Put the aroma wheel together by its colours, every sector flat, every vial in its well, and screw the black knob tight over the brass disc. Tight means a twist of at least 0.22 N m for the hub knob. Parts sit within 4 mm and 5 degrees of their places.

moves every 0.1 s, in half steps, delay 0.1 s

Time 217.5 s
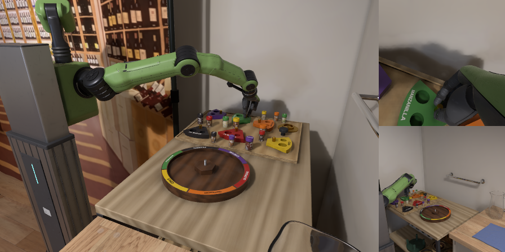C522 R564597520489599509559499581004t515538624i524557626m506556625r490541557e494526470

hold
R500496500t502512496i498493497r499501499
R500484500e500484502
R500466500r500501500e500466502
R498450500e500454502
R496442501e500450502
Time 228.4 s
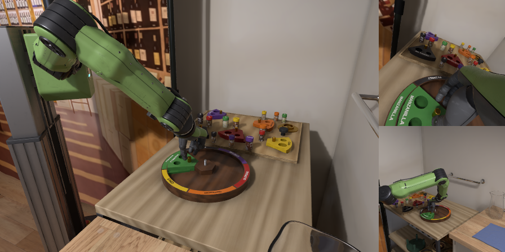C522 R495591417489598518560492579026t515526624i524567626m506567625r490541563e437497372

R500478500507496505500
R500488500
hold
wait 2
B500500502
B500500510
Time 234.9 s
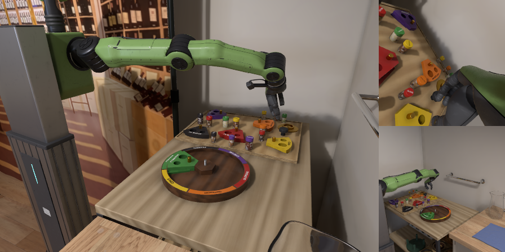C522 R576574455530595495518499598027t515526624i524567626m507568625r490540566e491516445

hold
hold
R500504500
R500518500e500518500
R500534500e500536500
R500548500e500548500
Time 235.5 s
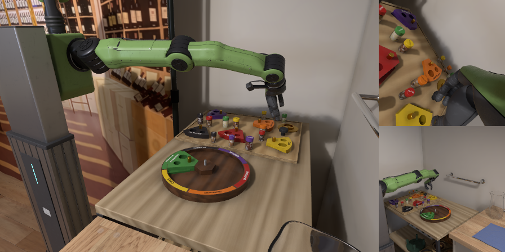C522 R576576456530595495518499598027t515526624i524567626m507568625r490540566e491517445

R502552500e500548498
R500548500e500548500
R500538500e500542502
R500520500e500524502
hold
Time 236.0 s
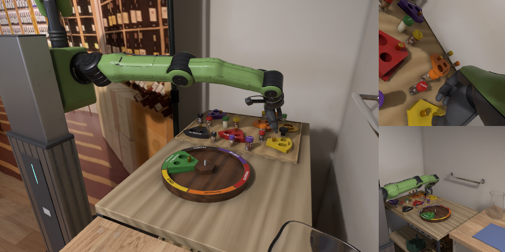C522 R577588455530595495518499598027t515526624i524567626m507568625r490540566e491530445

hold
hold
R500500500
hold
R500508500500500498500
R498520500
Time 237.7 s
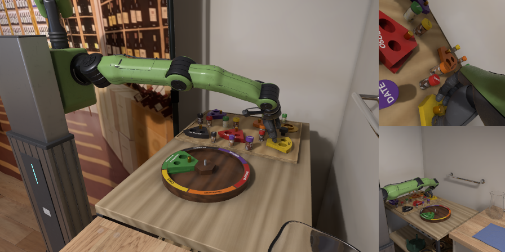C522 R577597455533594493520500598026t515526624i524567626m507567625r490540566e490533442

Rt500505500i500493500m500495500
Rt500504500i500494500m500495500
Rt500504500i500493500m500495500
Rt500505500i500493500m500495500
Rt500505500i500496499m500495500
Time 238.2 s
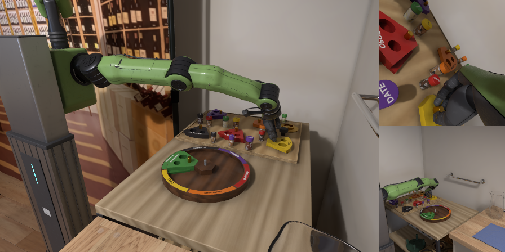C522 R577597455533594493520500598009t515534624i524557626m507559625r490540566e490533442

Rt500502500i499496499m500499500
Rt501507498i498495498m499497498r500500499
Rt501512496i498493498m499495497r500500497
Rt502514495i498492497m499494497
Rm500494497r500500497
Rr500500497
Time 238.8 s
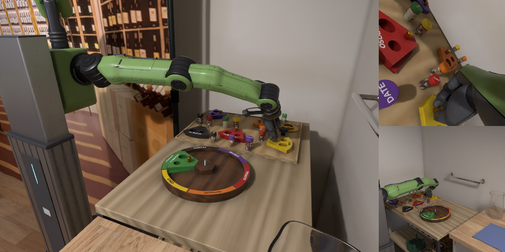C522 R577597455533594493520500598004t515536625i524553626m506557625r490540564e490533442

hold
Rr500500497
hold
Rr500501497
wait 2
R500498500r500501498
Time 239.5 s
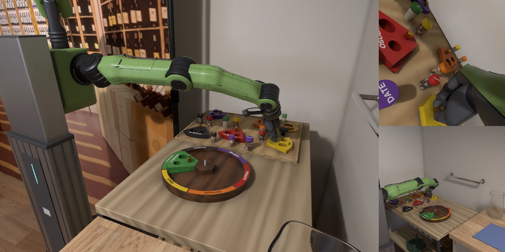C522 R576597455533594493520500598004t515536624i524553626m506557625r490541557e490533442

R500494500e500494500
R500484500e500484500
R500474502e500474500
R498464502e500466500
R498456500e500458500
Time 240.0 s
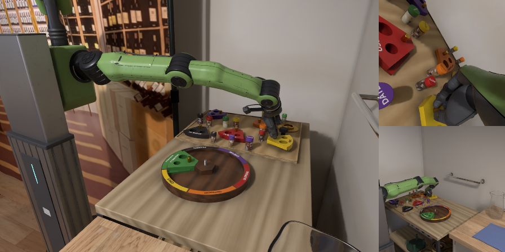C522 R577594455533594493520500598004t515536624i524553626m506557625r490542556e490530442

R498448500e500452500
R498442500e500450502
R498444500e500452502
R498446500e500452500
R498452500e500454500
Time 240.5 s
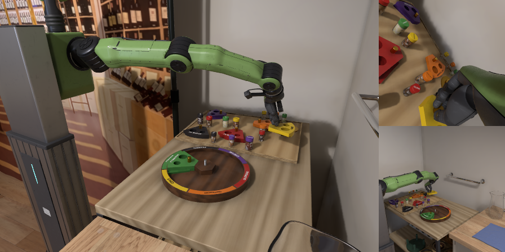C522 R577580455532594494519500598004t515536624i524553626m506557625r490542556e491518443

R498450500e500454500
R498452500e500454500
R498450500e500454500
R498452500e500454500
R498452500e500454500
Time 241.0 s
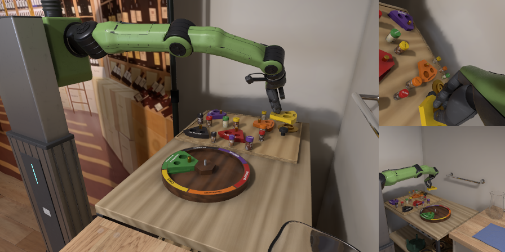C522 R577568455532594494519500598004t515536624i524553626m506557625r490542556e491505443

R498452500e500454500
R498452500e500454500
R498452500e500454500
R498450502e500452500
R498450502e500452500
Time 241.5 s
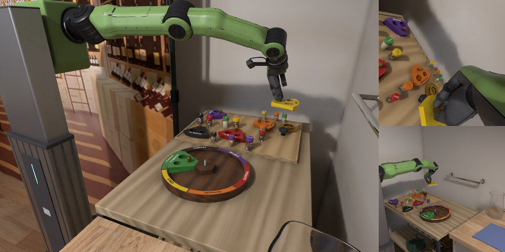C522 R577556455532594494519500598004t515536624i524553626m506557625r490542556e491493443

R498450500e500454500
R498450500e500454500
R498450500e500454500
R498450500e500452500
R498452500e500454500
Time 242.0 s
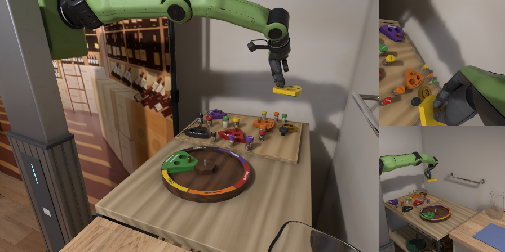C522 R577543455532594494519500598004t515536624i524553626m506557625r490542556e491480443

R498454500e500454500
R498460500e500456498
R498468500e500462498
R500478500e500476498
Re502490500
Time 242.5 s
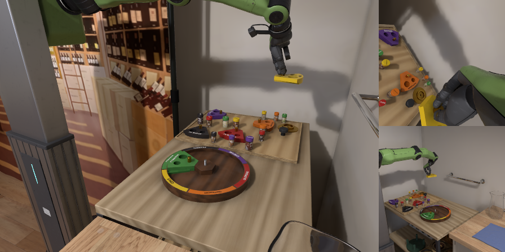C522 R576533455533594493520500598004t515536624i524553626m506557625r490542556e490469442

R500496502
hold
hold
hold
B500500499
B500500490
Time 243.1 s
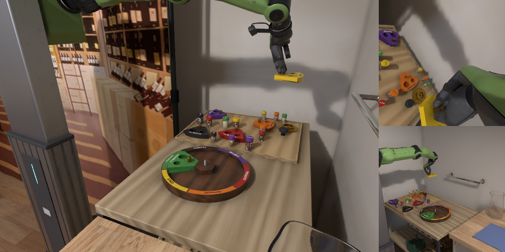C522 R576532455533594493520500598004t515536624i524553626m506557625r490542556e490468442

B500500476
R499498496 B500500459
R499498492 B500500446
R497498490 B500500435
B500500428
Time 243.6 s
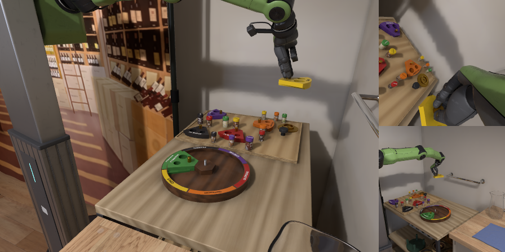C522 R572532429532594489532500595004t515536624i524553626m506557625r490542556e486468430

B500500423
B500500424
B500500427
R500498500 B500500434
B500500443
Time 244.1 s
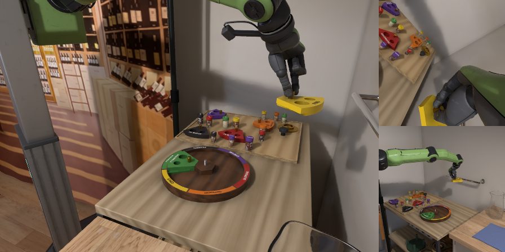C522 R552532376528594482555500583004t515536624i524553626m506557625r490542556e469468400

R500498502 B500500456
R503498506 B500500471
B500500487
R505498507
hold
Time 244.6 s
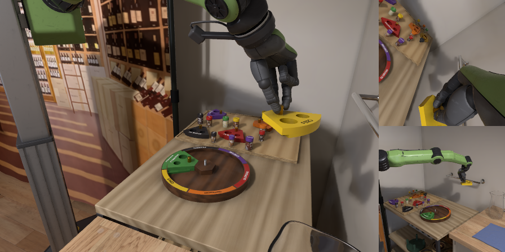C522 R539532356526594479565500576004t515536624i524553626m506557625r490542556e457468386

hold
hold
hold
hold
R500492502e500492500
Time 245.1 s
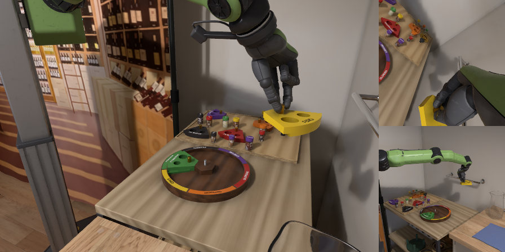C522 R539532356526594478564500577004t515536624i524553626m506557625r490542556e458468387

R500480502e500482500
R500474502e500476500
R498480500e500482500
R498492500
hold
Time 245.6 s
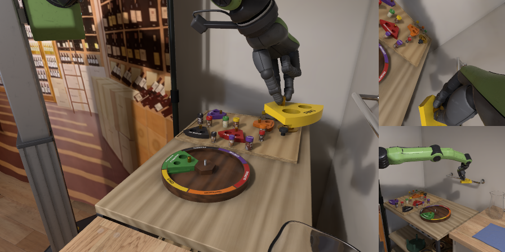C522 R539528357526594478564500577004t515536624i524553626m506557625r490542556e458464387

hold
hold
R500502502
R498522512502502500500
R497548523502504502500
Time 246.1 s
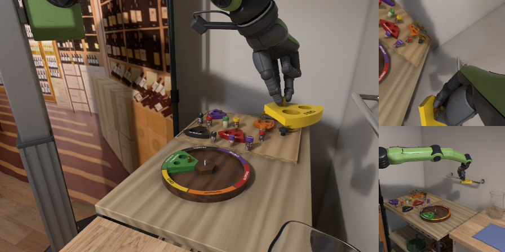C522 R539529357526594478565500576004t515536624i524553626m506557625r490542556e458464387

R494572533502508502500
R491586542502512502500
R486594546502514500500
R480594549502516498500t501513496i498494498m500493497r500501500
R475592552500518498500
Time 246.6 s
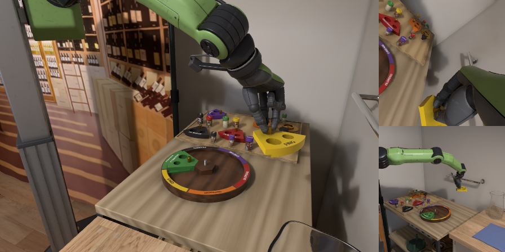C522 R537550366522595478571499570004t515536624i524553626m506557625r490542556e455467384

R469586555500522498500
R465580553497526496500
R461572552499528494500
R460560550499530492500
R458552546499532492500
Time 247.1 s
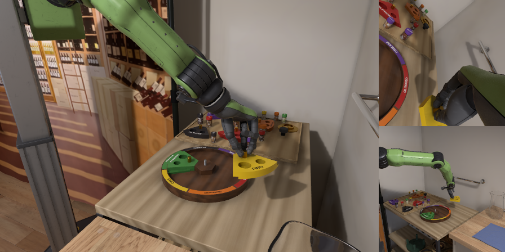C522 R528571380520594473585497553004t514536624i524553626m507557625r490543556e448473380

R455544544499534492500
R457536540499536492500
R458528536499536494500
R462522533501536494500
R464516531501536494500
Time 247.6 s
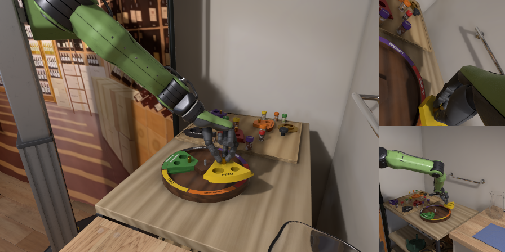C522 R517580390517593467596491525004t514536624i524553626m507557625r490543556e438485377

R466512529499538496500
R467508525499538496500
R469506524500538498500
R471504522500536498500
R472502520500536500500
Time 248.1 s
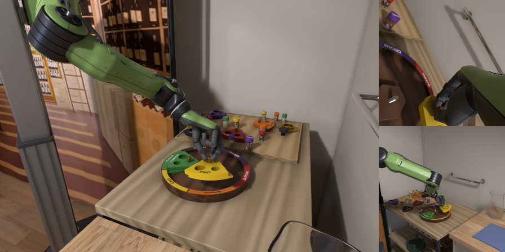C522 R508583397508593463599488492004t514536624i524553626m507557625r490543556e429500379

R474500518500538500500
R476500517500538502500
R476500517501538504500
R478500517499538504500
R478502515499536506500
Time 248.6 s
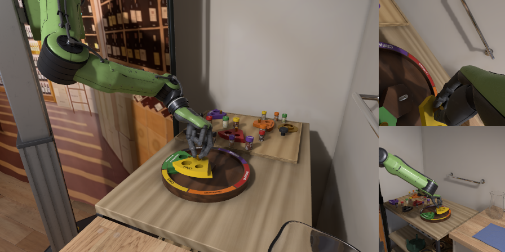C522 R501583401495593463591489460004t514536624i524553626m507557625r490543556e426513386

R480504513499534508500i499494498m499492496
R481510509499530508500
R487516508501524508500
R492524503503516506500
R496528501503508506500
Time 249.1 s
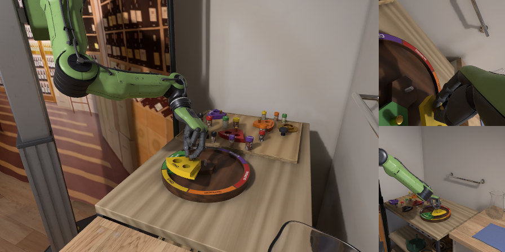C522 R496586404479592467578495437004t515536624i525553626m506557625r490543556e426523395

R498520498
hold
hold
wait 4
R498498500
hold
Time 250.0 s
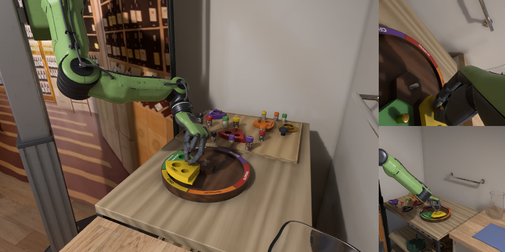C522 R496590404477592468576497436004t515536624i525553626m506557625r490543556e426526397

hold
hold
R502502502502500498500t502513496
R503502504
R502504502502500498500
R502506502502500498500
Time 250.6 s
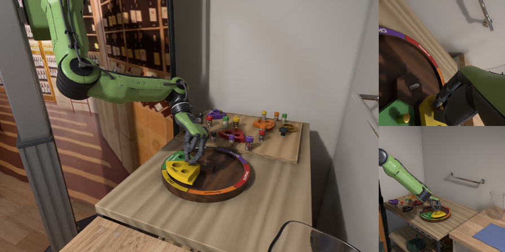C522 R496590404478592469576497436004t515536624i525553626m506557625r490543556e426526397

R500512500
R498514500502500500500
R498514500502500500500
R500512500502500500500
R502508502
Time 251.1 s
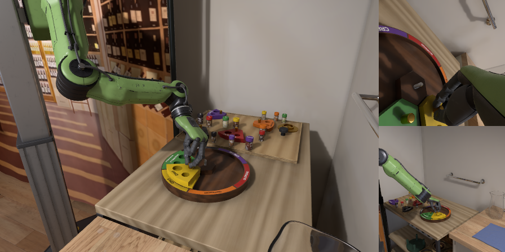C522 R496593404478593471576498436004t515536624i525553626m506557625r490543556e425526398

R505504505502500500500
R505500507
R505500505
hold
R502502502
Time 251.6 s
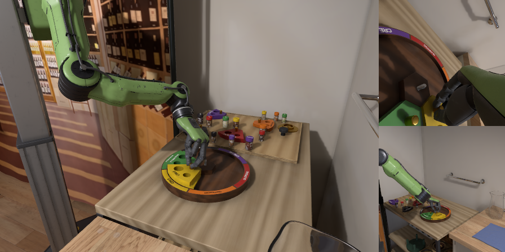C522 R497594405478594472576499435003t515536624i525552626m506557625r490543556e426527399

R502504500500500500500
R500508500502500500500
R498510500503500496500
R496510499505500493500
R498506498
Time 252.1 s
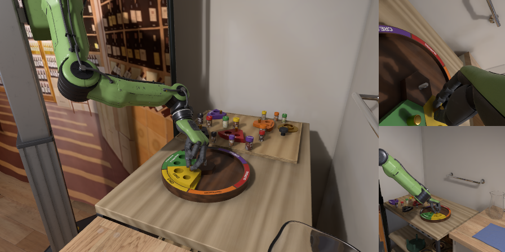C522 R497596405480594474576499435003t514536624i525552626m506557625r490543556e425527399

R498504500502500498500
R500504500
hold
Rt502510497i498497499m500494497
R500502500t501503499i499499500m500498499
Rt500499500i500501500m500501500
R500500498t500498500i501502500m500502500
R500498498498500500500t500497500i500504500m500503500
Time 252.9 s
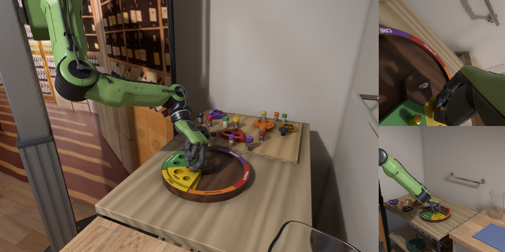C522 R497596405482595475576498435006t514535625i524553626m506559626r490543556e425527398

R498496498t500496500i500505500m500504500
R498490500t501491500i500515499m500509500r500498504
R501474504496500499500t501494500i500512500m500506500r500499505
R507454509494498497500i500508500r500499506
R526438527496494497500r500499506
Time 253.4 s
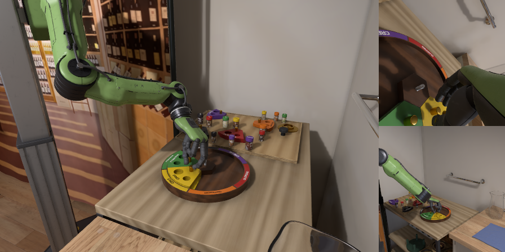C522 R497592405483595473576496436025t515527624i524567626m506567626r490542560e425526397

R544432545498492498500
R561436562502488502500r500499503
R568446570504486503500
R573454575507482505500
R573458575509482507500
